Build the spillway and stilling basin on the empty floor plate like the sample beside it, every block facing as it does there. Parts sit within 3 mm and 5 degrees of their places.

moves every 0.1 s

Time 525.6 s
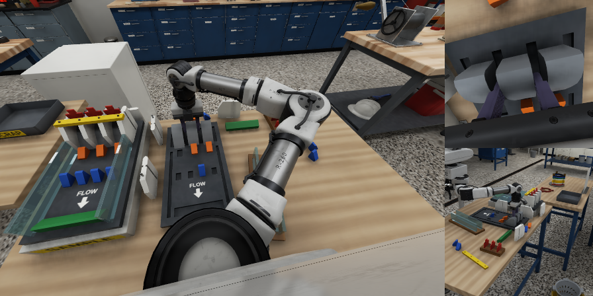C551 R466610364500600500599500517044e545553320 E490552

R500505500
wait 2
R500500500500500500510
R500500500500500500506
hold
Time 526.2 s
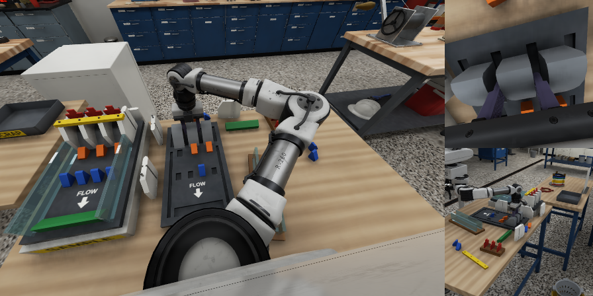C551 R466611364500600500599500517044e545554320 E490552

hold
hold
hold
R500498500
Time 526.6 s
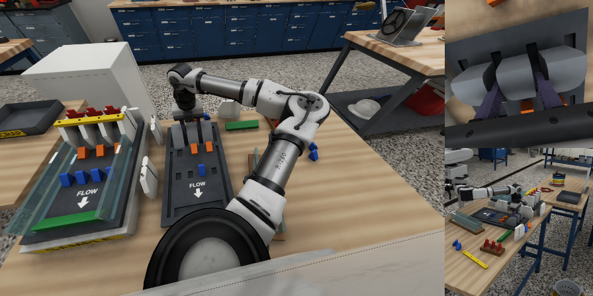C551 R466611364500600500599500517050e545554320 E490552

R500488500
R500476501500498500500
R498472510500485500500
R496475520500470499494
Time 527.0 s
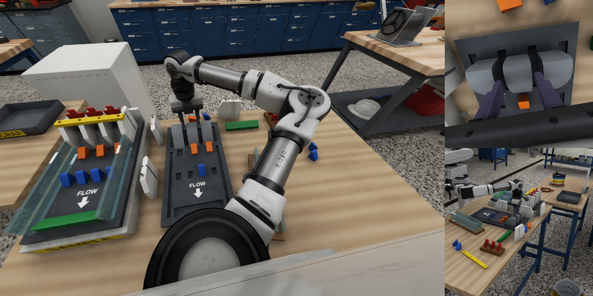C551 R466601367500600500595500531050e544551320 E490552

R494484526500462499500
R494493527501460500500
R495498526501460500500
R495500526500459500500
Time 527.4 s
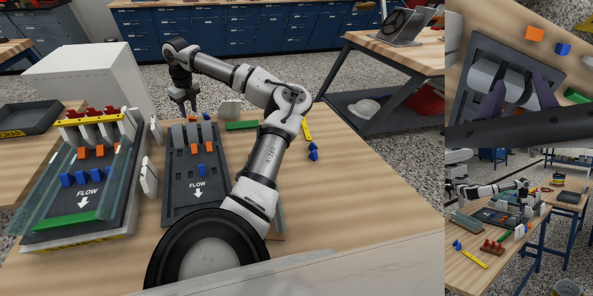C551 R464598378500600500561500579044e537552325 E490552

R494502525500459500500
R494504525501459500500
R495507525501459500500
R495512524500460500500
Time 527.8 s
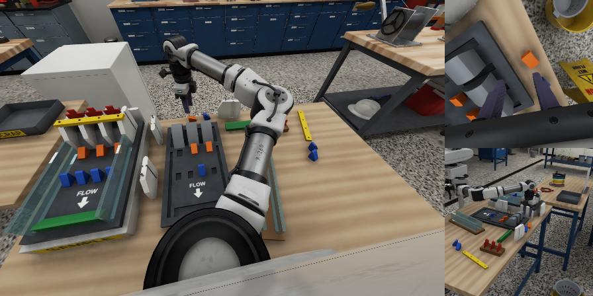C551 R461600389500600499505501600044e529556330 E490552

R496519519501463500500
R497524513501468500500
R499522507500479500500
R499515503500490500500
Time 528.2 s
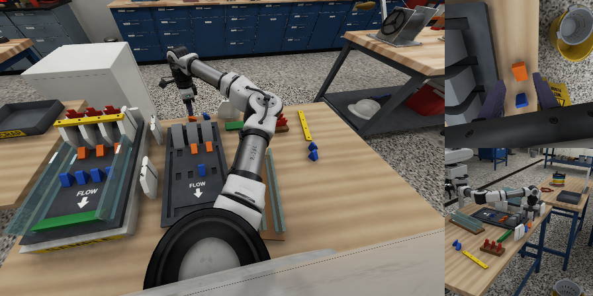C551 R460609394500600499466501594044e525561332 E490552

R500507500
hold
hold
R500500500
R500502500
